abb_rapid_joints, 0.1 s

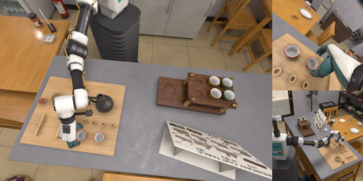R joints 32 61 50 32 -63 29, 393 -798 86, 0 0 -100, 50 -87 0, 65, tips 15 7 124, 24 87 126, 6 87 125, -10 40 66, -21 39 60. Torso joints 348. Base. Camera 652 -677 791, -22 34 -91, 81 58 3
MoveAbsJ [32.0,60.8,49.6,32.2,-62.7,28.7], vmax, fine, tool0;
g_MoveTo 64.5;
Set_thumb [15.3,7.0,124.2];
Set_index [24.0,86.5,125.9];
Set_middle [5.8,86.5,125.3];
Set_ring [-9.8,40.4,65.7];
Set_little [-21.5,39.3,59.7];
Set_torso [347.7];
Set_base [0.0,0.0,0.0];

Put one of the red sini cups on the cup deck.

MoveAbsJ [32.8,59.5,46.6,31.4,-60.3,27.5], vmax, fine, tool0;
g_MoveTo 65.0;
Set_thumb [15.4,7.1,124.2];
Set_index [24.0,86.4,125.9];
Set_middle [5.8,86.7,125.3];
Set_ring [-9.9,40.5,65.6];
Set_little [-21.3,39.3,59.7];
